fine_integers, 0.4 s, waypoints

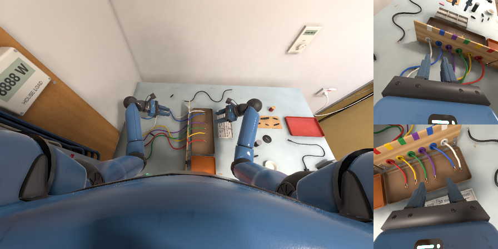R 517 -172 113, 11 66 -74, 99 -15 1, 52. L 535 150 124, 16 -80 -57, -98 -20 0, 28. Base. Camera 94 3 798, 47 2 -88, 5 -100 0
51684,-17170,11340,-19413,-16730,-7556,5156,53476,15005,12410,18324,-14917,9537,2777,0,0,0

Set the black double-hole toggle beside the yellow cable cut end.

51629,-17230,11360,-19403,-16691,-7486,5156,53287,15233,12225,18302,-15142,9292,2777,5,-4,-2
